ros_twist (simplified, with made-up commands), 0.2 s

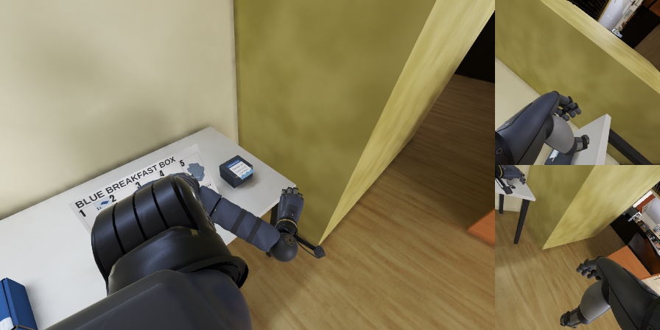R 459 -270 286, 5 0 -100, 77 64 4, 85, tips 15 -3 124, 21 97 126, 4 97 125, -13 97 122, -27 97 106. L 460 387 127, 38 56 -73, -66 -39 -64, 44, tips 15 -19 124, 21 -77 126, 4 -78 125, -13 -78 122, -27 -79 109. Base. Head 60 43. Camera 92 72 745, 37 63 -68, 86 -50 0

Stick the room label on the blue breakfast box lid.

right_twist: {linear: {x: 0.000, y: 0.000, z: 0.000}, angular: {x: 0.00, y: 0.00, z: 0.00}}
right_gripper: {position: 0.085}
right_thumb: {thumb_x: 0.000, thumb_y: 0.000, thumb_z: 0.000}
right_index: {index_x: 0.000, index_y: 0.000, index_z: 0.000}
right_middle: {middle_x: 0.000, middle_y: 0.000, middle_z: 0.000}
right_ring: {ring_x: 0.000, ring_y: 0.000, ring_z: 0.000}
right_little: {little_x: 0.000, little_y: 0.000, little_z: 0.000}
left_twist: {linear: {x: -0.043, y: 0.182, z: -0.088}, angular: {x: 0.26, y: -0.51, z: 1.06}}
left_gripper: {position: 0.039}
left_thumb: {thumb_x: 0.000, thumb_y: -0.009, thumb_z: -0.005}
left_index: {index_x: 0.000, index_y: 0.007, index_z: -0.002}
left_middle: {middle_x: 0.000, middle_y: 0.007, middle_z: -0.005}
left_ring: {ring_x: 0.000, ring_y: 0.006, ring_z: 0.000}
left_little: {little_x: 0.000, little_y: 0.009, little_z: 0.000}
cmd_vel: {linear: {x: 0.000, y: 0.000}, angular: {z: 0.00}}
head: {pan: 0.00, tilt: 0.00}
